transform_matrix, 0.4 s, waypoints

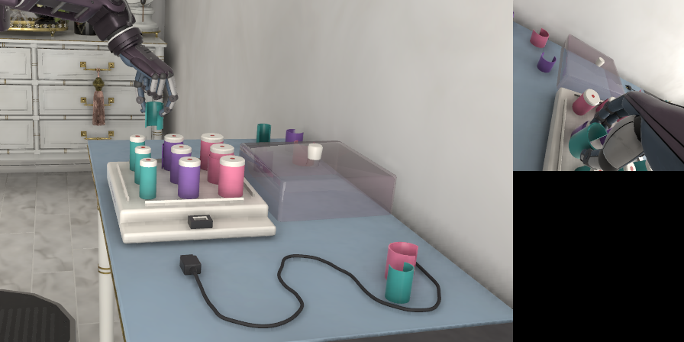R 401 -393 146, 0 0 -100, 86 -50 0, 26, tips 13 18 104, 20 58 105, 5 57 105, -9 35 48, -18 34 43. Base. Camera 249 -1611 418, 27 92 -30, 96 -26 7
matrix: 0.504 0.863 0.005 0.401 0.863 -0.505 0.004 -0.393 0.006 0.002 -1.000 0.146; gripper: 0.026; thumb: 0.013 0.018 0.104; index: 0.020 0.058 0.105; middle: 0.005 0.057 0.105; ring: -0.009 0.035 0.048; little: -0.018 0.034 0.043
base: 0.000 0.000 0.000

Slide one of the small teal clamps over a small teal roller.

matrix: 0.500 0.866 0.003 0.367 0.866 -0.500 0.001 -0.432 0.002 0.003 -1.000 0.150; gripper: 0.012; thumb: 0.013 0.036 0.100; index: 0.019 0.050 0.103; middle: 0.005 0.047 0.102; ring: -0.009 0.035 0.047; little: -0.018 0.035 0.043
